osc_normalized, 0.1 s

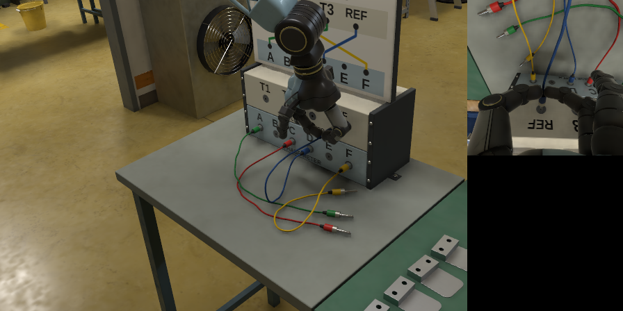R 877 -195 134, 21 4 -98, -17 99 0, 1, tips 0 -16 158, 30 94 177, 0 8 161, -30 94 177. Camera 190 -979 735, 43 74 -52, 83 -55 -10

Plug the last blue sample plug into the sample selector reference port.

[0.027, 0.005, 0.003, 0.007, -0.022, 0.018, 1.00, 0.000, 0.000, 0.000, 0.000, 0.000, 0.000, 0.000, 0.000, 0.000, 0.000, 0.000, 0.000]
